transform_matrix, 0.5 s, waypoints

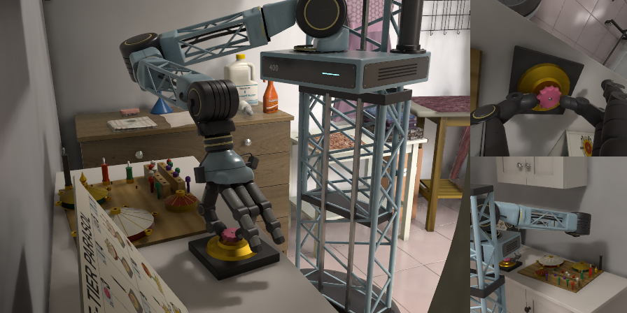R 545 219 848, 5 26 -97, -7 96 25, 36, tips 0 -30 157, 30 104 172, 0 29 160, -30 105 171. Base. Camera 1055 896 1283, -58 -75 -30, -79 62 -2
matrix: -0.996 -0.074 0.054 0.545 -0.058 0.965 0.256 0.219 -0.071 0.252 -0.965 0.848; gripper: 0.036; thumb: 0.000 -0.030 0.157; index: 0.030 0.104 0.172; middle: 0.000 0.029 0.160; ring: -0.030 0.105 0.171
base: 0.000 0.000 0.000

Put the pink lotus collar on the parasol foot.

matrix: -0.996 -0.071 0.055 0.545 -0.055 0.964 0.259 0.218 -0.072 0.255 -0.964 0.846; gripper: 0.038; thumb: 0.000 -0.031 0.157; middle: 0.000 0.030 0.160
